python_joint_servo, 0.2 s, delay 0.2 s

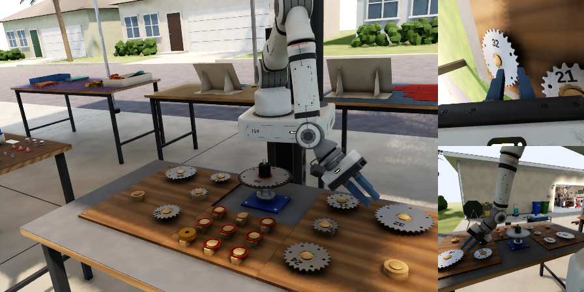R joints -27 50 112 115 38 -68, 527 378 53, 18 71 -68, -17 -65 -74, 20. Torso joints 578. Base. Camera 1446 383 514, -86 -40 -32, -39 92 -9
arm.servo_j([-0.474, 0.875, 1.961, 2.011, 0.657, -1.186])
arm.gripper.move(0.020)
torso.move(0.578)
base.move(0.000, 0.000, 0.000)

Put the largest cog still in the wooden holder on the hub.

arm.servo_j([-0.475, 0.892, 1.956, 2.026, 0.661, -1.204])
